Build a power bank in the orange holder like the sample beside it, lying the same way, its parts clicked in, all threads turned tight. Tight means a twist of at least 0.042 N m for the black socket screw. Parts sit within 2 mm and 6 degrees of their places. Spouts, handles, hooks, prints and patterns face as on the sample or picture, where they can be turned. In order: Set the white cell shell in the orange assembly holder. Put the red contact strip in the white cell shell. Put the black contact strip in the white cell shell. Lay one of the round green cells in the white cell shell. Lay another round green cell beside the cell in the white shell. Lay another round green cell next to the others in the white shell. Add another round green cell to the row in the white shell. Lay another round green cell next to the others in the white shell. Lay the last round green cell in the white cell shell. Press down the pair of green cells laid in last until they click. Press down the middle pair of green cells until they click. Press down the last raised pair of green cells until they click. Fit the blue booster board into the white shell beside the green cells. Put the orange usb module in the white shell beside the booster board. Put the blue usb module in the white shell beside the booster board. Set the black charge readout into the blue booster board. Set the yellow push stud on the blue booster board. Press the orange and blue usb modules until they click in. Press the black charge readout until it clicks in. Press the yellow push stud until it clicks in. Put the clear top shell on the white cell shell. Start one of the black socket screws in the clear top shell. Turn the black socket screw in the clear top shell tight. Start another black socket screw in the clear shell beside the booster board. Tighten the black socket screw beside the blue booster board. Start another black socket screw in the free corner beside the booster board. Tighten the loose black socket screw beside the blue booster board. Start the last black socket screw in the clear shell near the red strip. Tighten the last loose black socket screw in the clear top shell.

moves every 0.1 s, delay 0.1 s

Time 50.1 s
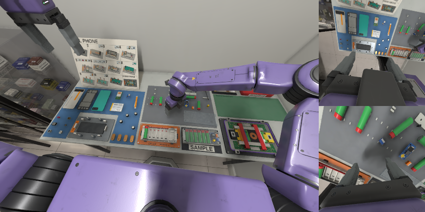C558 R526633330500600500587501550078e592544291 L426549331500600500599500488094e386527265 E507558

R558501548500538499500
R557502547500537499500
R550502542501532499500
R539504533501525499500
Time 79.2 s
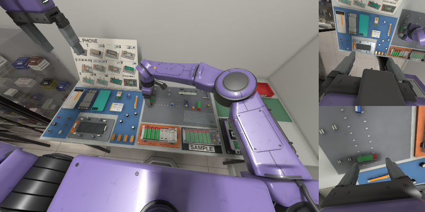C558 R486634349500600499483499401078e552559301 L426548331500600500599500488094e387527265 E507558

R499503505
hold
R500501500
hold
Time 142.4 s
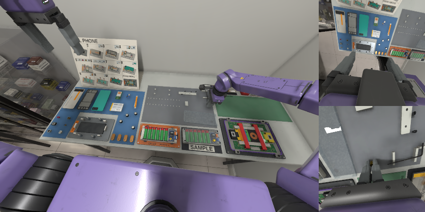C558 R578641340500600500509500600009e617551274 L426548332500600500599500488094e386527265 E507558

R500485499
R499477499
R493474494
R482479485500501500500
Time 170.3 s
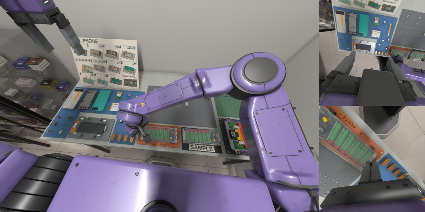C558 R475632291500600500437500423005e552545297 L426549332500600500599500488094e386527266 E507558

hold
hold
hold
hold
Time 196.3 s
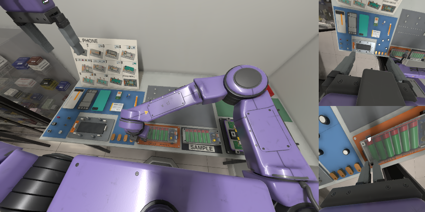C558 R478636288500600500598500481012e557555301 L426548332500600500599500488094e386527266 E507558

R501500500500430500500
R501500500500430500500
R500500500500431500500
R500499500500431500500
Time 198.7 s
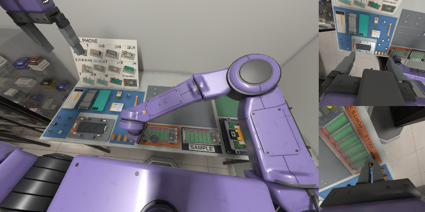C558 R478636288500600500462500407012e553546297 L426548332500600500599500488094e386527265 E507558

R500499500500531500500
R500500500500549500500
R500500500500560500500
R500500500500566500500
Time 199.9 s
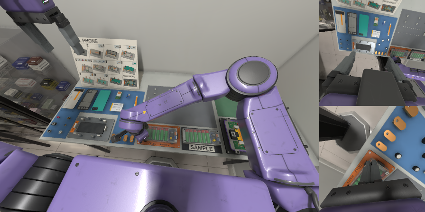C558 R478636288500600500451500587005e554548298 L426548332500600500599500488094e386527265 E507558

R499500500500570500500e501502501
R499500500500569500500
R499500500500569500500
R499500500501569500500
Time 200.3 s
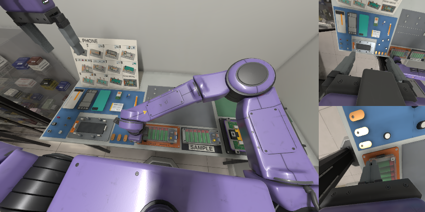C558 R478636288500600500535500593005e555550299 L426548332500600500599500488094e386527266 E507558

R499500501500570500500
R499500501500570500500
R500500500500570500500
R500500500501569500500
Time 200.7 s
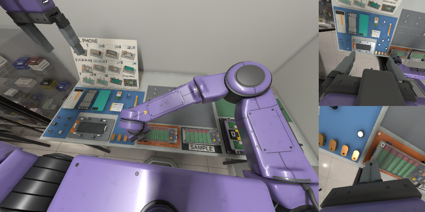C558 R478636288500600500594500533005e556552300 L426548332500600500599500488094e386527265 E507558

R500500500500569500500
R500500500500569500500
R500500500500570500500e502508502
R500500499500570500500
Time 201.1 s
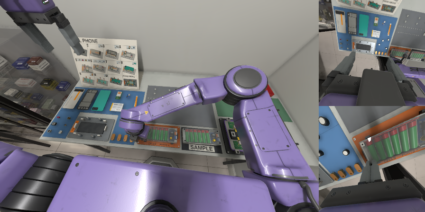C558 R478636288500600500586500450005e557556301 L426548332500600500599500488094e386527266 E507558

R500500499500569500500
R500500500500562500500
R500500500500552500500
R500500500500533500500
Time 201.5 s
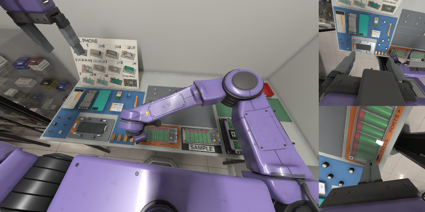C558 R478636288500600500525500403005e558560302 L426548332500600500599500488094e386527266 E507558

R500500500500516500500
hold
hold
hold
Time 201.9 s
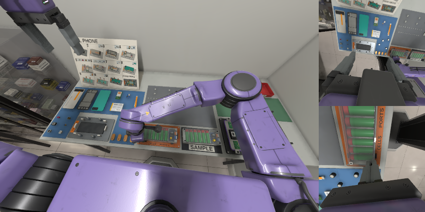C558 R478636288500600500512500401005e558561302 L426548332500600500599500488094e386527266 E507558

R500500500500500500510
hold
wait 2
R500498500
R500494500
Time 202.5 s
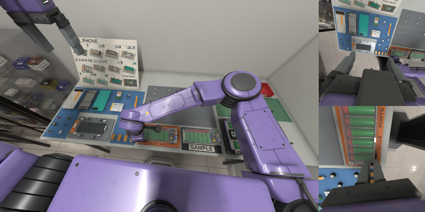C558 R478636288500600500512500401015e558560302 L426548332500600500599500488094e386527265 E507558

R504489504500497500500
R510486510500492500500
R520488522500482500500
R531493534500472500500
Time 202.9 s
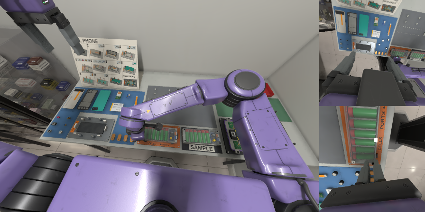C558 R480633290500600500518500402015e562558301 L426548332500600500599500488094e386527266 E507558

R541498544500464500500
R546500549500459500500
R548501551500457500500
R548501552500456500500
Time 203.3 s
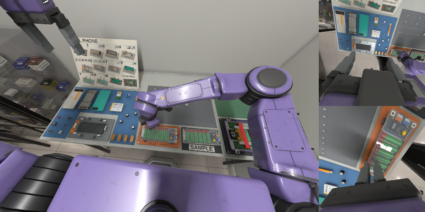C558 R494632306500600500559500419015e577554299 L426548331500600500599500488094e386527265 E507558

R548502552500456500500
R548501552501456500500
R548501552501456499500
R548501552501456499500
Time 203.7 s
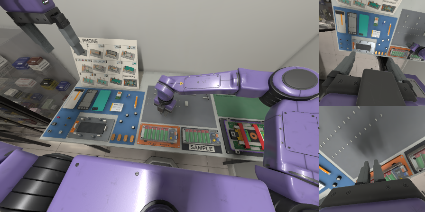C558 R512632325499600500592500461015e588553295 L426548332500600500599500488094e386527265 E507558

R548501553500456499500
R548501552500456500500
R548501552500456500500
R548501552501456500500
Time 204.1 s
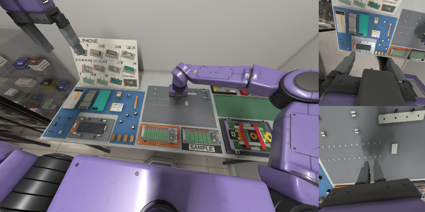C558 R529633344500600499599500515015e592554294 L426548332500600500599500488094e386527265 E507558

R546502550501459500500
R541504545501462500500
R532506534500470500500
R520507522501480500500
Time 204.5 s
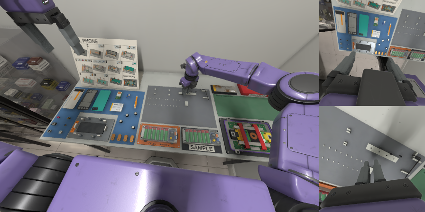C558 R546634361500600500579501561015e591557295 L426548332500600500599500488094e386527265 E507558

R509507511501490499500
R503506504501496499500
hold
hold
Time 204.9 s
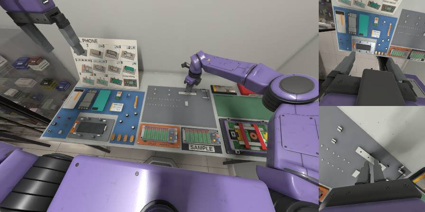C558 R549636365500600500571500571015e590559296 L426548332500600500599500488094e386527265 E507558

hold
hold
R500500500
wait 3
R499501501500495500500
R497502503500488500500
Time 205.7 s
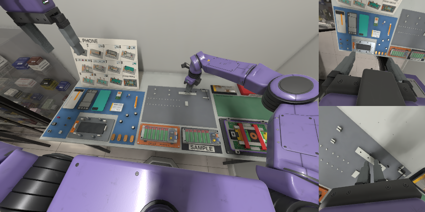C558 R549636366500600500571500571015e590559296 L426548332500600500599500488094e386527265 E507558

R494504505500477500500
R491506507500469500500
R491507508500467500500
R492506507500471500500
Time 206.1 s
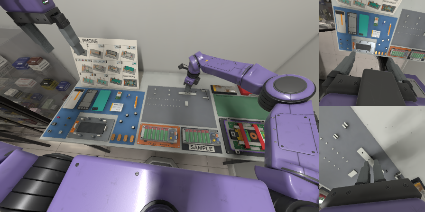C558 R547638368500600500547500588015e587560298 L426548332500600500599500488094e386527265 E507558

R495508505500481500500
R498510502
R499510500500497500500
R500507500
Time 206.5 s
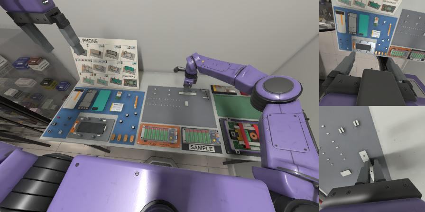C558 R545640369500600500527500596015e585562299 L426548332500600500599500488094e386527265 E507558

R500504500
hold
hold
hold
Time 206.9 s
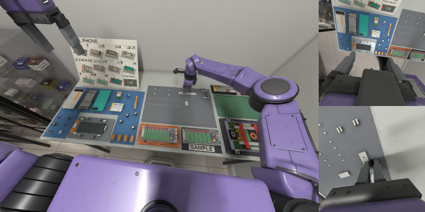C558 R545642369500600500526500597015e584563299 L426548332500600500599500488094e386527265 E507558

R500500500500500500485
hold
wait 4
R500498500
R500494500
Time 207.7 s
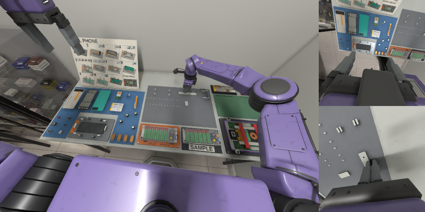C558 R545642369500600500526500597005e584563299 L426548332500600500599500488094e386527265 E507558

R501486500
R501476500
R499472495500496500500
R495474486500489500500
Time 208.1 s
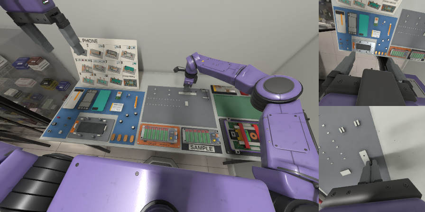C558 R546637369500600500526500597005e585559298 L426548332500600500599500488094e386527265 E507558

R491482472500478500500
R486490456499465500500
R482497442499454500500
R480500435499447500500
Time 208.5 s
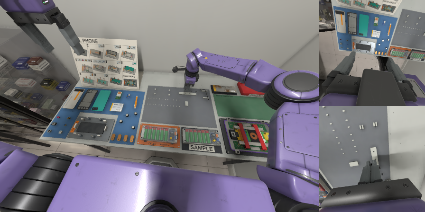C558 R542631358500600501495499600005e593553293 L426548332500600500599500488094e386527265 E507558

R479500432499445500500
R479500431499445500500
R478500431499445500500
R479500431499444500500
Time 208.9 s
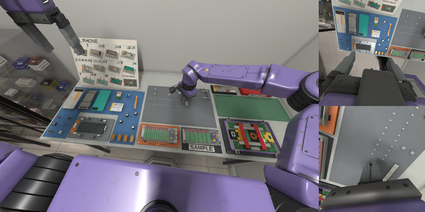C558 R534631334500600501433499574005e600548288 L426548332500600500599500488094e386527266 E507558

R479500431499444500500
R479500431499444500500
R478501432499445500500
R479501434499446500500
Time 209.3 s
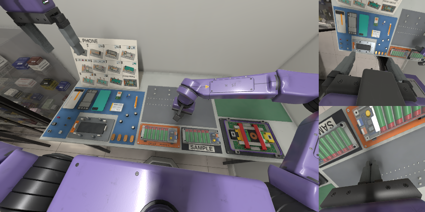C558 R527630309500600501401500514005e601544285 L426548332500600500599500488094e386527266 E507558

R482502441499453499500
R486504454499463500500
R491506471499476500500
R495507486
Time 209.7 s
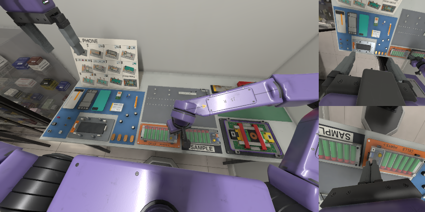C558 R521631290500600501408500460005e597542287 L426548332500600500599500488094e386527266 E507558

R498506495
R500503499500499500500
R500501500
R500500500
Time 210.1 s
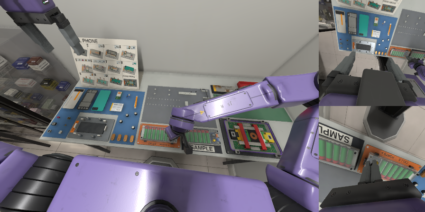C558 R520633287500600500411500454005e596542288 L426548331500600500599500488094e386527265 E507558

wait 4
R501500498
R502500496
R504500493
R505500491
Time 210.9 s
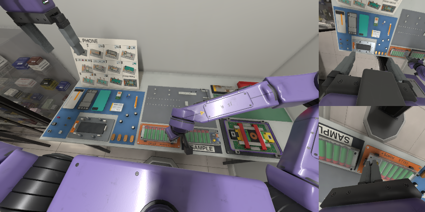C558 R520633287500600500411500454005e596542288 L426548332500600500599500488094e386527265 E507558

R505501492
R504501494
R502502497
R500503499
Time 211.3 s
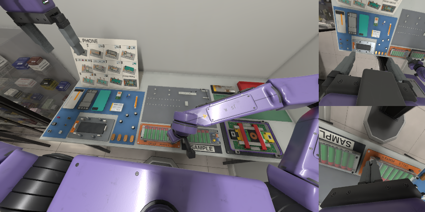C558 R522634284500600500411500454005e597542287 L426548332500600500599500488094e386527266 E507558

R500505499
R500505500
R500505500
hold
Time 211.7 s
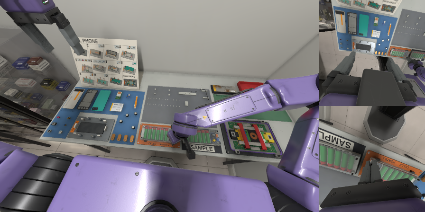C558 R522635284500600500411500454005e597543288 L426548332500600500599500488094e386527265 E507558

R500502500
hold
hold
hold
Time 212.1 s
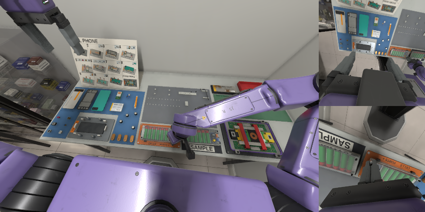C558 R522636284500600500411500454005e596543288 L426548332500600500599500488094e386527265 E507558

R500501500500514500500
R499502500500529500500
R499502500500547500500
R499502500500558501500
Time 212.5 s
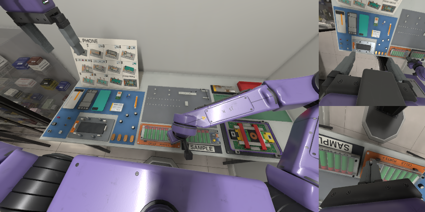C558 R522636284500600500403500474005e597544288 L426548332500600500599500488094e386527266 E507558

R499502500500565501500
R500502500500566501500
R500502500500567500500
R500502500500567500500
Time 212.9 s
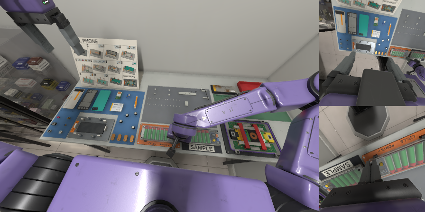C558 R522636284500600500409500542005e598547289 L426548332500600500599500488094e386527266 E507558

R500502500500567500500
R500502500500567501500
R500502500500567501500
R500502500500567501500e507520501
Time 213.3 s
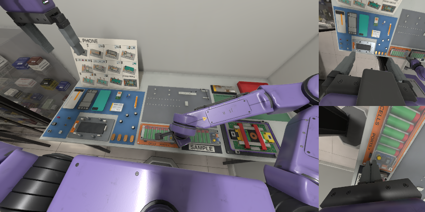C558 R522636284500600500480500598006e601553289 L426548332500600500599500488094e386527266 E507558

R500502500500567500500
R500502499499567500500
R500501499499567500500
R500501499500567500500
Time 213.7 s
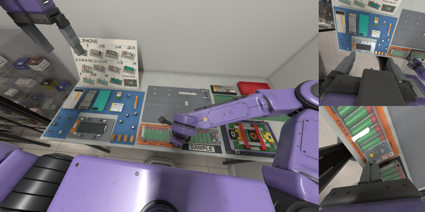C558 R522636284500600500559500581005e603560290 L426549332500600500599500488094e386527265 E507558

R500501500500567500500
R500501500500567500500
R500501500500567500500
R500501500500567500500
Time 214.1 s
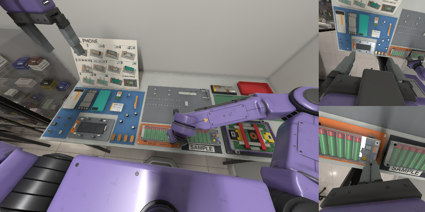C558 R522636284500600500599500510005e604566290 L426549332500600500599500488094e386527266 E507558

R500501500500567500500e504523499
R500501500500566500500
R500501500500566500500
R499501500500565500500
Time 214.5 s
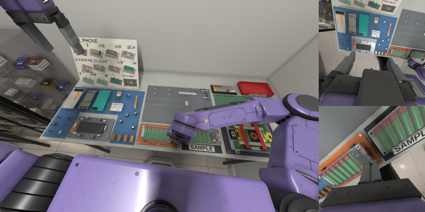C558 R522635284500600500581500441005e605571289 L426548332500600500599500488094e387527265 E507558

R499501500500560500500
R499501500500550501500
R499501500500532501500
hold
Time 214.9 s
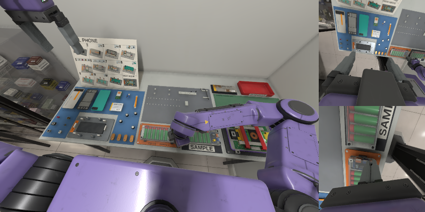C558 R522635284500600500513500401005e605579288 L426548332500600500599500488094e386526265 E507558

R499501500500504500500
hold
hold
R499500500500485500510
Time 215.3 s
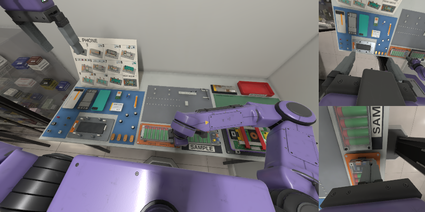C558 R522635284500600500505500400005e605579288 L426548332500600500599500488094e386527265 E507558

R499499500500468500507
R500499500500450500500
R500499499500439500500
R500499500500433500500
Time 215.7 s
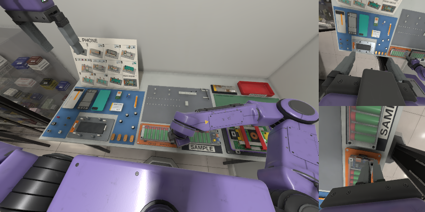C558 R522635284500600500546500411012e605574289 L426548332500600500599500488094e387526265 E507558

R500499500500431500500
R500500500500431500500
R500500500500430500500
R500500500500430500500
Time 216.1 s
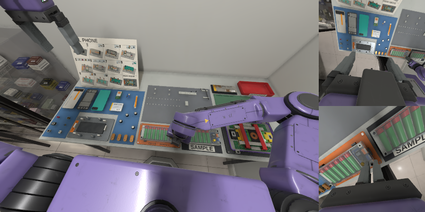C558 R522635284500600500597500477012e604566290 L426548332500600500599500488094e387526265 E507558

R500499500500430500500e499484500
R501500500499431500500
R500500500499431500500
R500500500500431500500
